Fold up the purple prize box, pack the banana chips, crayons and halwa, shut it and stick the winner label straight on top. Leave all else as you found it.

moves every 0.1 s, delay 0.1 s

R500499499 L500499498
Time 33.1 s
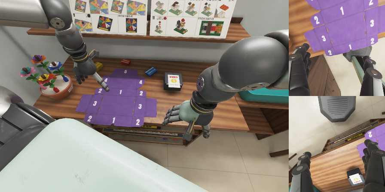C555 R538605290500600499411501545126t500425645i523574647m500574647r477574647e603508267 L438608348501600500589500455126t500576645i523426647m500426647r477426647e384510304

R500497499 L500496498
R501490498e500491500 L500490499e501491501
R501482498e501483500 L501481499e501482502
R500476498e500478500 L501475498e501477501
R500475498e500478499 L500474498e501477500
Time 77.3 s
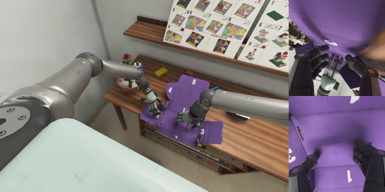C555 R566679323501600508409498541082t500449644i523550646m500549647r477549647e608564276 L527674347554563444551528581039t500529645i523472647m500472646r477472646e443577344

Ri500509501 Lt500523502i500477502m500477502r500477502
Lt500550496i500459499m500454498r500454498
Rt500501501 Lt500563484i500436484m500442489r500442489
Lt500555478i500446481m500451484r500451484
Li500465483m500469484r500469484
Lt500518487i500484489m500481487r500481487
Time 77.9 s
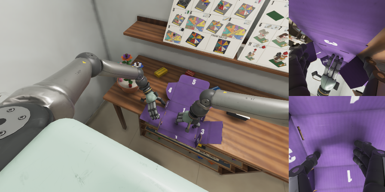C555 R566679323501600508409498541082t500449645i523550646m500549647r477549647e608564276 L527674347554563444551528581126t500590634i523407636m500411638r477411638e443577344

Li500494495
Lt500505496m500494496r500494496
Ri500508501 Lt500505496
L506501497502503500500
L516504492504507498500
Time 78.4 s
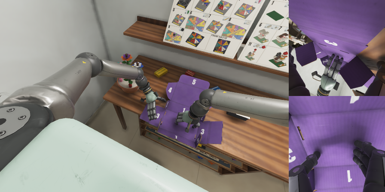C555 R566679323502600508409498541082t500449645i523550646m500549647r477549647e608564276 L527674347554563444551528581126t500601627i523399630m500397628r477397628e443577344

L517505488508507496500
L507505487513504494500
Rt500502500 L497504487515501493500
L494503485515499492500
L495503485515498491500t500499500
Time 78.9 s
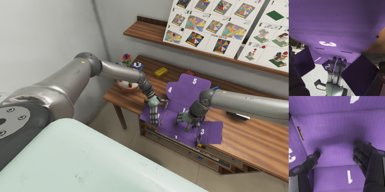C555 R566679323502600508409498541082t500449645i523550646m500549647r477549647e607564276 L531677342555568451559509580126t500603624i523399630m500397628r477397628e440577344

L498502486514497491500
L501501488510495493500t500498501i500501500m500501500r500501500
L506498492503493495500t500496503i500502501m500502501r500502501
Ri500507501 L508496496496493496500t500492506i500504503m500504503r500504503
L509493498492494496500t500486510i500506504m500506505r500507505
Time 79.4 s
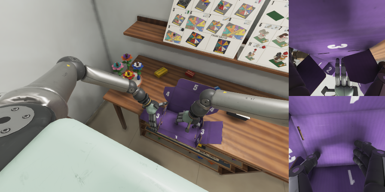C555 R566679323501600508409498541082t500449645i523550646m500549647r477549647e608564276 L531678336567568470552486584126t500602625i523402631m500399629r477398629e426580340

L510491497490495497500t500479513i500510507m500510507r500511508
L511490496488494497500t500481512m500509507r500512509
Rt500503501 L511492495490495498500t500482511i500510506m500510506r500515510
Lt500488507i500508504m500509504r500514508
L504499497498500500500t500491506i500508503m500508503r500512506
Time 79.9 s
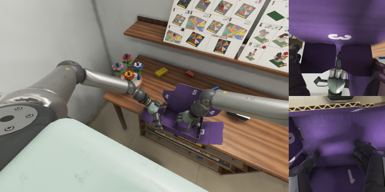C555 R566679323501600508409498541082t500448645i523549646m500549647r477549647e608564275 L535674335574558466542498591126t500587636i523412638m500410637r477407635e425583338

Ri500508502 Lt500496504i500504502m500506502r500506502
Lt500500501i500500499m500502501r500501500
Rt500504500 Lt500501501i500498499
Lt500502499i500496498m500498499r500498499
Ri500508501
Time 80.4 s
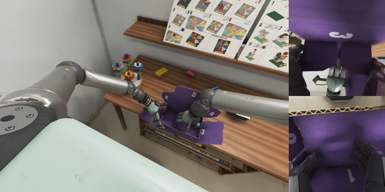C555 R566679324501600508409498541082t500449645i523549647m500549647r477549647e608564276 L535674336575558467541499591126t500587637i523418640m500416640r477414638e425583338

hold
hold
Lr500499500
hold
L503500498500501500500
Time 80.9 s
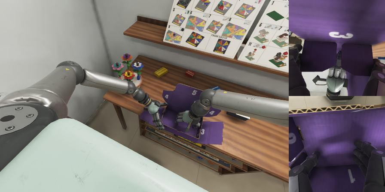C555 R566679323501600508409498541082t500449645i523549647m500549647r477549647e608564275 L535674335575557466541500591126t500591634i523414639m500414638r477410637e425583338

Ri500507500
hold
hold
R500496499t500502500i500509500m500502500r500502500 Lr500501500
R502481499501500498500i500509501
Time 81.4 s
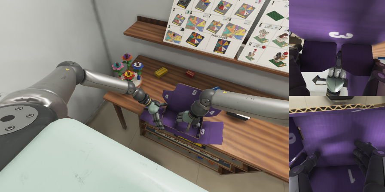C555 R566679323502600508409498541081t500450645i523551646m500549647r477549647e608564275 L535674335575557466541500591126t500591634i523414639m500413638r477409636e425583338

R505464497504498501500t500497500i500503500m500504500r500503500 Lm500502501
R507457491507496504500t500497500i500495500m500501500r500501500 Lm500503502
R511457487509493506500i500493500e534474468 Lt500497502i500501500m500504502
R513461487510490506500t500501500i500500499m500498500r500498500e536475462 Lm500505503
R515469487512485506500t500501500i500499500m500498500 Lt500496503i500501501m500506503r500501501
